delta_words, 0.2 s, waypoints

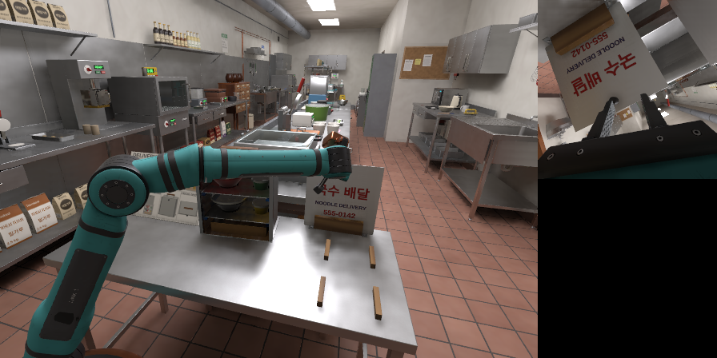R 230 339 936, 18 45 87, -92 -25 31, 46. Base. Camera 634, 0 36 93, 100 -1 0

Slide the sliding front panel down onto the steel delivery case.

R right 42 up 4 away 22 tipnear 5 ccw 2 tipright 9
